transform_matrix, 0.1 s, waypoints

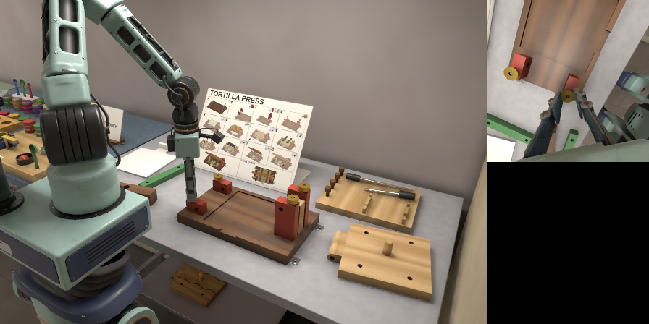R 321 -32 941, 0 0 -100, -79 -61 0, 27. Base. Camera -390 -637 1500, 76 47 -45, 52 -85 0
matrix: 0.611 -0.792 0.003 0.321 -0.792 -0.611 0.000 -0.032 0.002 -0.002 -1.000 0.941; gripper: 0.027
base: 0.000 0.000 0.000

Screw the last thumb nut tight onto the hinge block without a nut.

matrix: 0.618 -0.786 0.002 0.321 -0.786 -0.618 -0.007 -0.033 0.007 0.003 -1.000 0.941; gripper: 0.000
